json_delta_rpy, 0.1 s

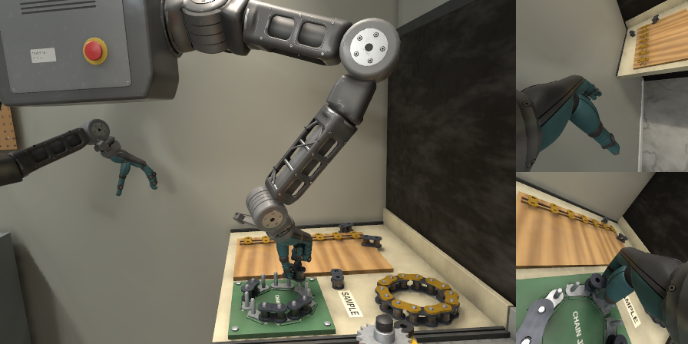R 87 -397 59, 4 -2 -100, 85 -53 5, 1, tips 15 35 123, 16 58 124, 7 45 63, -10 43 56. L 352 121 209, -1 -1 -100, -71 71 0, 96, tips 15 12 123, 21 -106 124, 4 -106 125, -13 -107 122. Base. Camera -713 -439 456, 97 14 -18, 14 -99 -5

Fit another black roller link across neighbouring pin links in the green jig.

{"right": {"position": {"x": 0.0, "y": 0.4, "z": -5.8}, "grip": 0.00}}
